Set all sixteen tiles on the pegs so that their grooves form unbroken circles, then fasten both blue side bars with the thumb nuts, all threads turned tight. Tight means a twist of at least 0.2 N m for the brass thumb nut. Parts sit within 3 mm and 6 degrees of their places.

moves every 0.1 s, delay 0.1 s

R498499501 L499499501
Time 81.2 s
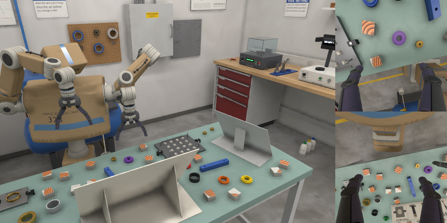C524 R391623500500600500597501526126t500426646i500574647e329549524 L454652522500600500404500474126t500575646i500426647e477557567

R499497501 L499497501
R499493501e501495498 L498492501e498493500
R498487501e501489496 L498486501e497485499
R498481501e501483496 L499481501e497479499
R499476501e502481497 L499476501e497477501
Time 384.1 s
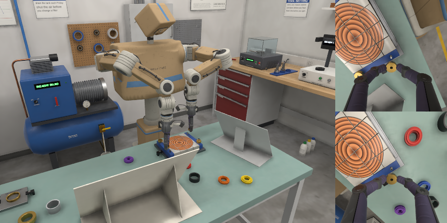C524 R500660510500600500487500401020t500482646i500519646e455556516 L533660555500600500499500600020t500519645i500482646e575564576

R510502500 L489502501
R509503500 L489504501
R506503500 L493504501
R502503501 L496503501
R500503501 L498503501
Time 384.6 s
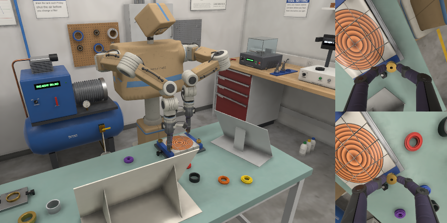C524 R504662509500600500487500401020t500482646i500519646e459559518 L529662555500600500499500600020t500519645i500482646e571567574

R499502501
hold
hold
hold
R499499501 L500500501
R499501501 L500502501
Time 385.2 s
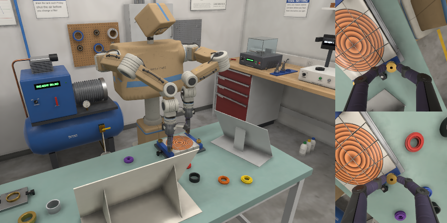C524 R504663510500600500487500401020t500482646i500519646e459560518 L529663555500600500499500600020t500519645i500482646e571567574

R499502501 L499503501
R499502501500502500500 L499502501500502500500
R499500501500514500500 L499500501500514500500
R499499501500529500500 L499499501500529500500e497493498
R499499501500543500500t500509497i500486495 L499499501500543500500
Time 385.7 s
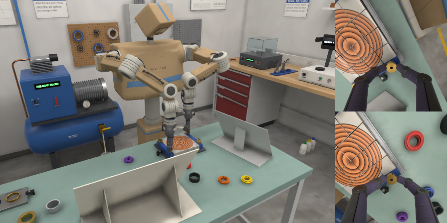C524 R504664509500600500473500404020t500482646i500519646e459562518 L529664555500600500513500599020t500520645i500483646e570567573

R499499500499553500500t500506498i500491497 L499499501500553500500
R499499501499558500500t500507498i500489497 L499499501500558500500e495489498
R499499501500559500500t500508497i500488496 L499499502500559500500
R499499500500560500500t500509497i500486495 L499499502500561500500
R499499500500558500500t500511496i500484494 L499499502500559500500e492489498
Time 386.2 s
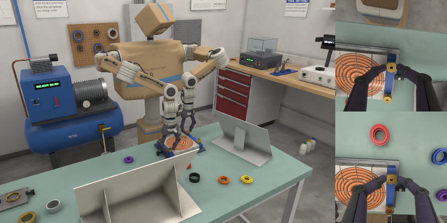C524 R504664509500600500404500471020t500482646i500520646e456569516 L529664555500600500591500542020t500519645i500483646e568561572

R498499501499558500500 L499499502500559500500
R498499501499559500500i500483494e499508500 L499499502500559500500
R498499501500558500500e500502501 L499499502500558500500
R498499501500559500500i500484494 L499499502500559500500
R498499502500559500500e501501501 L499499502500559500500
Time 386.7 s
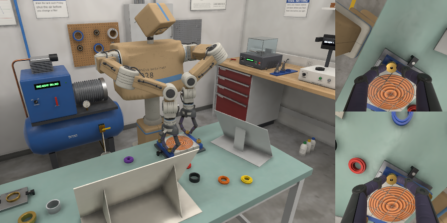C524 R503664509500600500430500572020t500482646i500519646e455572515 L529664555500600500579500438020t500520645i500483646e563555571

R498499502500559500500e502498501 L500499502500559500500e498498500
R498498502500559500500e502499501 L500499502500560500500e503503501
R499499502500558500500e503504501 L500499502500559500500
R499499502500560500500e502502502 L500499502499560500500e504503501
R499499502500559500500e503500502 L500499502499559500500
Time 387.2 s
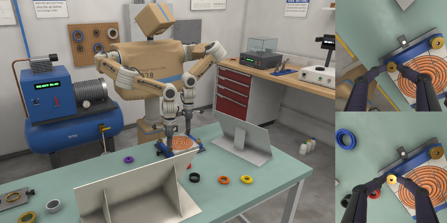C524 R503664509500600500531500595020t500482646i500519646e455572515 L529664555500600500481500402020t500520645i500483646e563554572

R499499502500559500500e502500501 L500499501500560500500e503502500
R499499502500558500500e500502502 L500499501500559500500
R499499502500559500500e502501501 L500499501500559500500e501503499
R499499502500560500500e502500502 L500499501500560500500
R500499502500559500500e502500501 L500499501500559500500e502504499
